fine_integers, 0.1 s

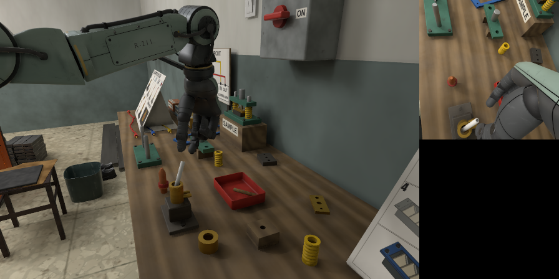R 531 304 173, -28 -38 -88, 39 80 -46, 20, tips 19 29 149, 20 84 150, 8 52 89, -13 48 80. Camera 562 -252 396, 4 93 -35, 100 -5 -3
53076,30421,17347,-6739,-28014,6592,2019,1931,2873,14858,1999,8366,14983,828,5240,8933,-1347,4843,7988

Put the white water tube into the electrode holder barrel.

52793,29950,16574,-6931,-27758,7086,2038,1938,2914,14896,1976,8385,15013,822,5250,8980,-1358,4840,8038
